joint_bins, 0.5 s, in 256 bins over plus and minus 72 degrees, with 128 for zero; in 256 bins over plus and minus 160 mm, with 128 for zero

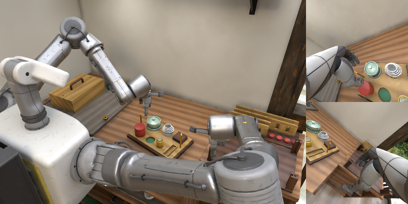R joints 42 121 -56 122 -82 32 -162, 447 -442 176, 0 0 -100, 100 9 0, 70, tips 12 8 134, 25 94 136, 6 94 135, -11 94 131. L joints 120 24 -105 117 80 -81 143, 555 -70 171, 4 2 -100, -89 -45 -4, 50, tips 13 -17 134, 26 -83 135, 7 -84 135, -11 -43 71. Torso joints 644. Base. Camera -247 -572 866, 71 41 -57, 49 -87 -2

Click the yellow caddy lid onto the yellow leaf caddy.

128 128 128 128 128 128 128 172 128 128 128 128 128 128 128 128 128 128 128 128 121 150 116 130 113 138 114 124 128 128 128 128 128 128 128 128 128 128 128 128 129 128 128 128
